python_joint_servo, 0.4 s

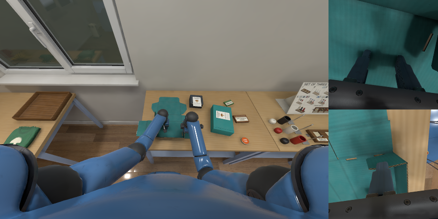R joints -8 2 101 2 -101 -82, 451 -159 93, 4 3 -100, -100 1 -4, 0. L joints -25 23 59 0 -81 25, 518 10 15, 1 0 -100, 1 100 0, 50. Torso joints 825. Base. Head 0 55. Camera 99 1 890, 57 0 -82, 0 -100 0
right.servo_j([-0.134, 0.035, 1.770, 0.028, -1.764, -1.423])
right.gripper.move(0.000)
left.servo_j([-0.439, 0.398, 1.030, -0.002, -1.422, 0.431])
left.gripper.move(0.050)
torso.move(0.825)
base.move(0.000, 0.000, 0.000)
head.move(0.001, 0.961)

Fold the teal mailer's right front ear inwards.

right.servo_j([-0.107, 0.170, 1.644, -0.009, -1.781, -1.275])
left.servo_j([-0.438, 0.400, 0.990, 0.001, -1.396, 0.427])
torso.move(0.824)
